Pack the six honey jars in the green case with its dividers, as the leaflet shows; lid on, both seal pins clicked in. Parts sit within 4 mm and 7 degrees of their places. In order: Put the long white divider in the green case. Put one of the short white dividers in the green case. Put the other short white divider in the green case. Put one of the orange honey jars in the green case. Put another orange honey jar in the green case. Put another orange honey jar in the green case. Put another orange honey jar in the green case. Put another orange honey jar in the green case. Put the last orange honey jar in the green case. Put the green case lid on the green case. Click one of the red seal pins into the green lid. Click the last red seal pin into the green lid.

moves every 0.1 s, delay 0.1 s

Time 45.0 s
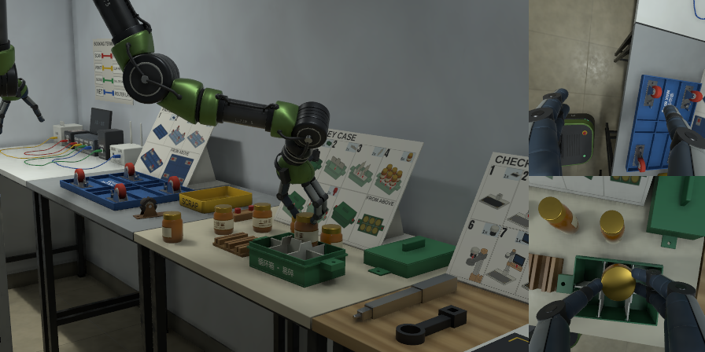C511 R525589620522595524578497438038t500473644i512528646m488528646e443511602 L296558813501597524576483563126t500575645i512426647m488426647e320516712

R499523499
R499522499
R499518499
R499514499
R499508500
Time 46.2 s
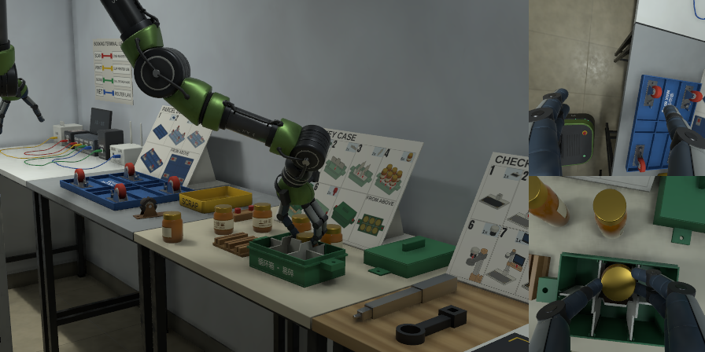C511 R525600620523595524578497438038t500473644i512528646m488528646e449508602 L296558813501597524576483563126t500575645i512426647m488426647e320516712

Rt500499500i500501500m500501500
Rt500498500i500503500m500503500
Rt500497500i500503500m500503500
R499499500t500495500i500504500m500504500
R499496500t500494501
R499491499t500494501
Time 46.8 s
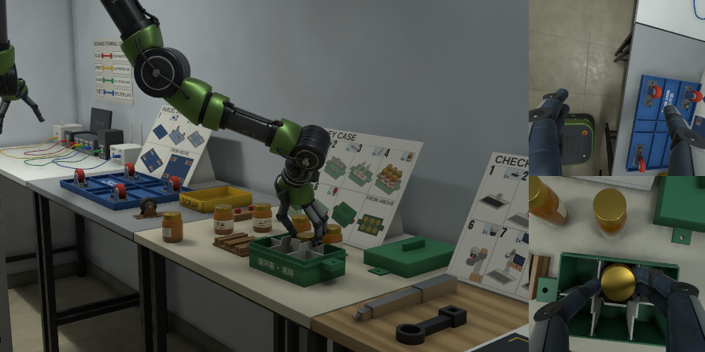C511 R525600620522595524578497438048t500468645i512533647m488533647e449508602 L296558813501597524576483563126t500575645i512426647m488426647e320516712

R498486501
R495482505t500499500
R488481515
R478482528500501500500t500501500
R469485540500503500500
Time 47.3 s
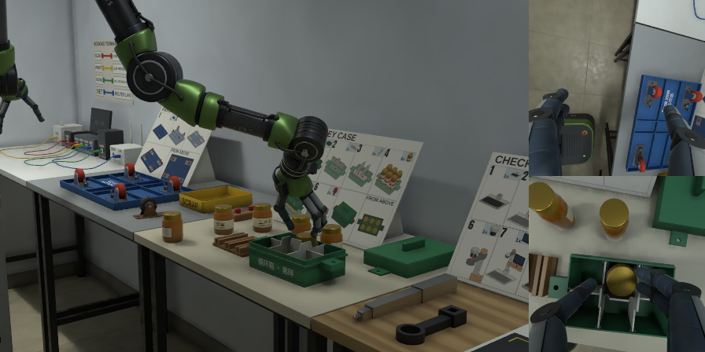C511 R522594623523595524578497438053t500464646i512534647m488534647e441512604 L296558813501597524576483563126t500575645i512426647m488426647e320516712

R463489548500504500500
R460492552501506501500
R460495554501507501500
R460497555501508501500
R460499555501508501500
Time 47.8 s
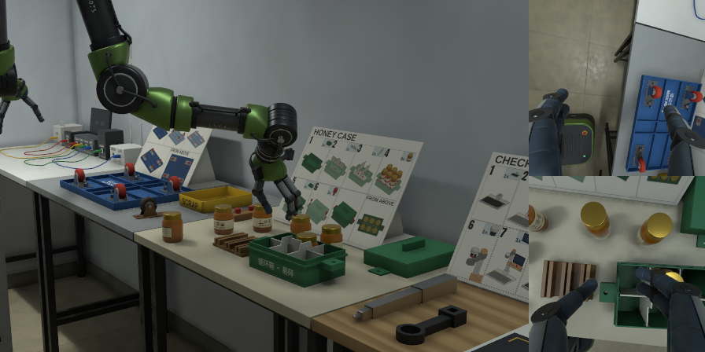C511 R507590644523595521573497432053t500464646i512534647m488534647e422518608 L296558814501597524576483563126t500575645i512426647m488426647e320516712

R460500555502508500500
R461501555503508500500
R461502555503507499500
R460502555503507499500
R460502555502506499500
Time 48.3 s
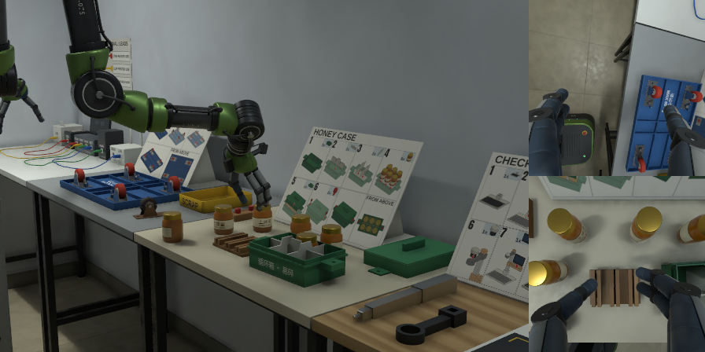C511 R491591667526595520565498424053t500464646i512534647m488534647e410519608 L296558814501597524576483563126t500575645i512426647m488426647e320516712

R460501555502505499500
R462501551
R466500545
R474501534
R483504522
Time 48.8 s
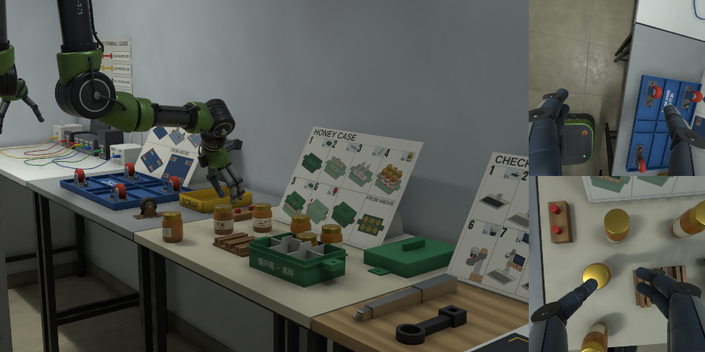C511 R475591689528594519561498420053t500464646i512534647m488534647e407519608 L296558814501597524576483563126t500575645i512426647m488426647e320516712

R491505511
hold
R499501501
hold
hold
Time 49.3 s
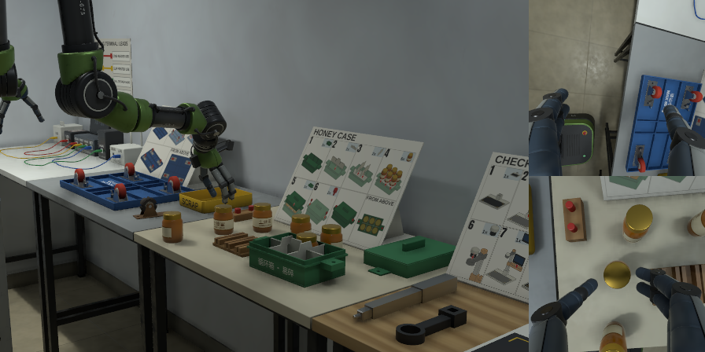C511 R472593693528594520561499421053t500464646i512534647m488534647e407519609 L296558814502597524576483563126t500575645i512426647m488426647e320516712

hold
R501505499
R502511500
R503516501501500500500
R503518501
R503517501
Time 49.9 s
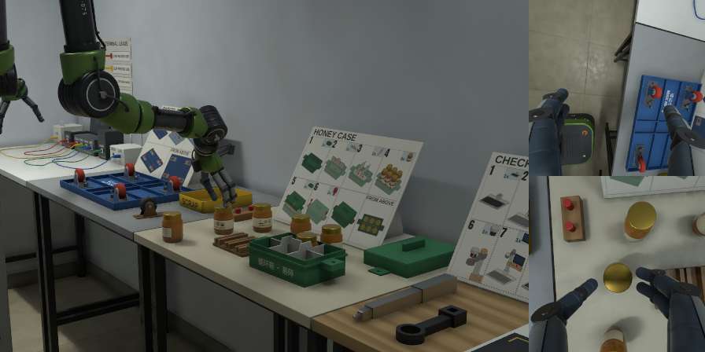C511 R472597694528594520561499421053t500464646i512534647m488534647e409519610 L296558814502597524576483563126t500575645i512426647m488426647e320516712

R502514500
R501508500
hold
R500501499
hold
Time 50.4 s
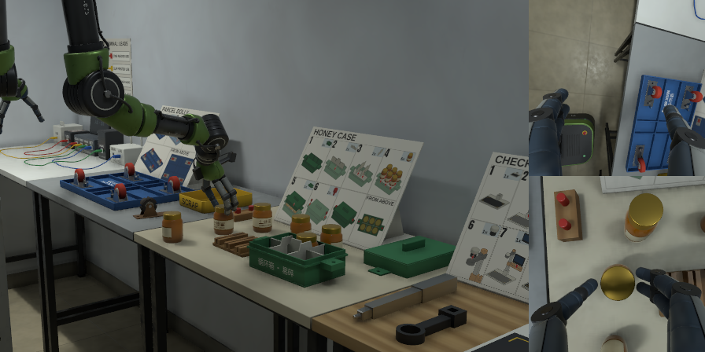C511 R473601694528594521561499421053t500464646i512534647m488534647e410519612 L296558814502597524576483563126t500575645i512426647m488426647e320516712

hold
Rt500504500i500496500m500496500
Rt500505500i500495500m500495500
Rt500505500i500495500m500495500
Rt500505500i500495500m500495500
Rt500505500i500495500m500495500
Rt500501500i500499500m500499500
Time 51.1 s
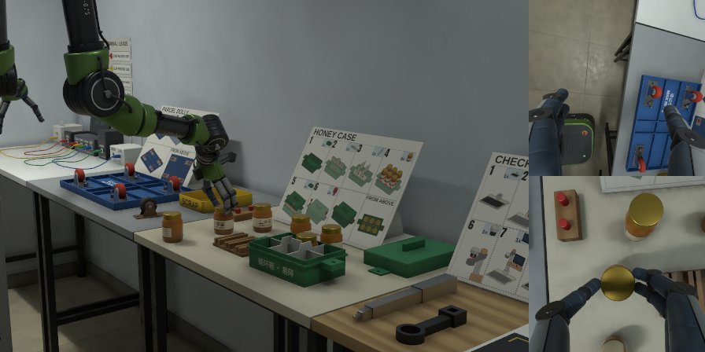C511 R473601694528594521561499421042t500470646i512529647m488529647e411519612 L296558814502597524576483563126t500575645i512426647m488426647e320516712

Rt500513496i500491497m500490497
Rt500524491i500481494m500481494
R500499499t500532486i500475491m500475491
R500494499
R501488497i500475491m500474491
R505482490m500473491
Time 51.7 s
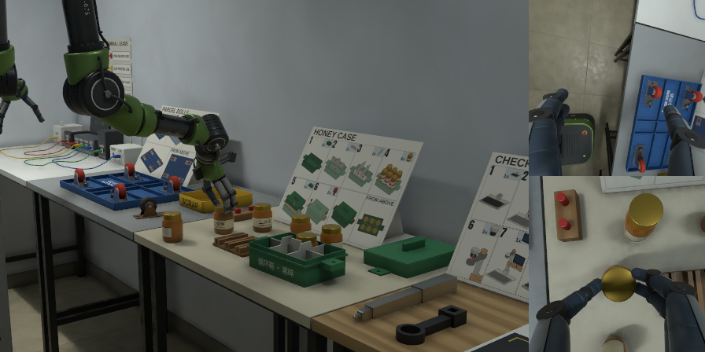C511 R473600694528594521561499421038t500473644i512528646m488529646e410519611 L296558814502597524576483563126t500575645i512426647m488426647e320516712

R510478481t500529488
R517475467500501500500
R523474454500502500500
R526476445500503500500
R528477440500503500500
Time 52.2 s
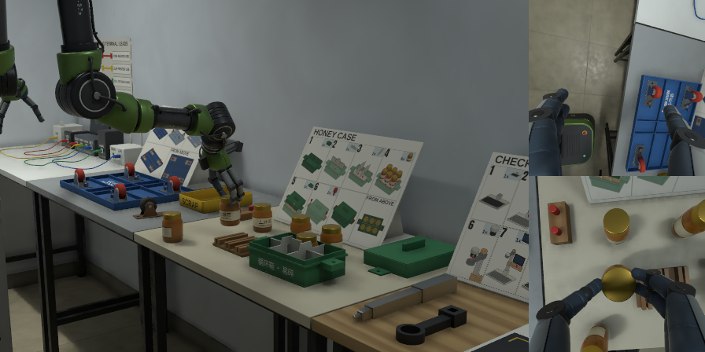C511 R480591681528594521560500420038t500473644i512528646m488529646e406519607 L296558814502597524576483563126t500575645i512426647m488426647e320516712

R527479438499503500500
R527480437499503500500
R527482436499504500500
R527483436499504500500
R527485435499504500500
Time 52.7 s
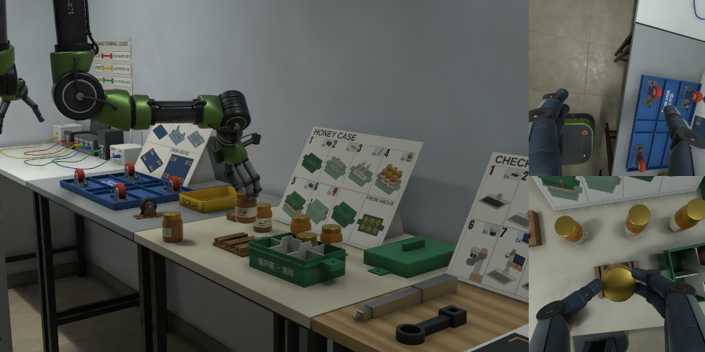C511 R492583655529594519556500417038t500473644i512528646m488529646e404519605 L296558814502597524576483563126t500575645i512426647m488426647e320516712

R527486435499503499500
R528489434499503499500
R529491435499503499500
R530494435499503500500
R529498437
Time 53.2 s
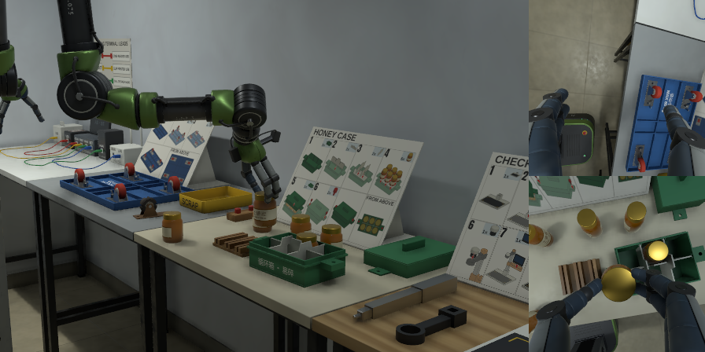C511 R504579629530594518552499415038t500473644i512528646m488529646e410519605 L296558813502597524576483563126t500575645i512426647m488426647e320516712

R527501443499502500500
R524504453
R517507468
R509508481499500500500
R503507491
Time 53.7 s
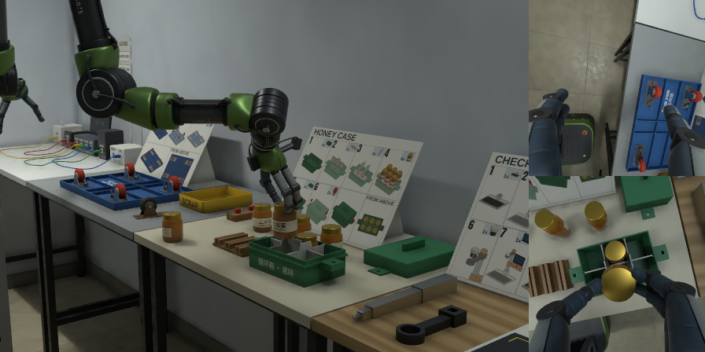C511 R513581611530594517551499414038t500473644i512528646m488529646e421518602 L296558813501597524576483563126t500575645i512426647m488426647e320516712

hold
hold
hold
hold
R500502501498500500500
R500506502497500501500
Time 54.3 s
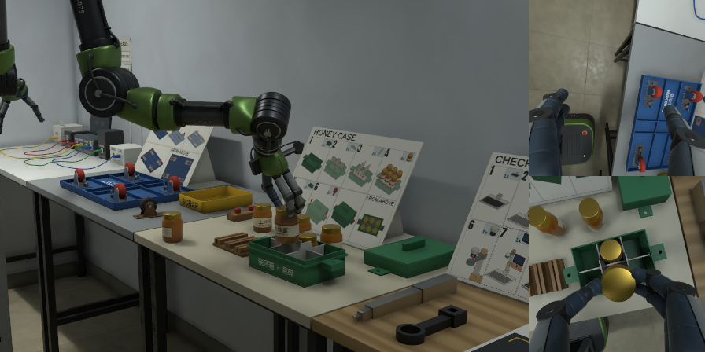C511 R513582610530594516551498414038t500473644i512528646m488529646e422518602 L296558813501597524576483563126t500575645i512426647m488426647e320516712

R499510502
R499513501
R499516500
R499518499
R499520499
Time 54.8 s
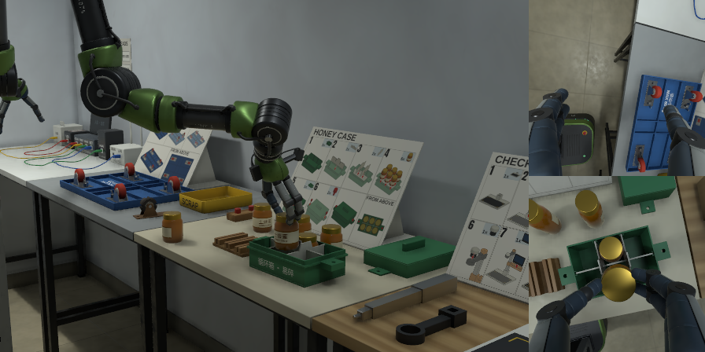C511 R513588611529595514551497414038t500473644i512528646m488529646e423518602 L296558813501597524576483563126t500575645i512426647m488426647e320516712

R499522499
R500523499
R500523499
R499519499
R499515499
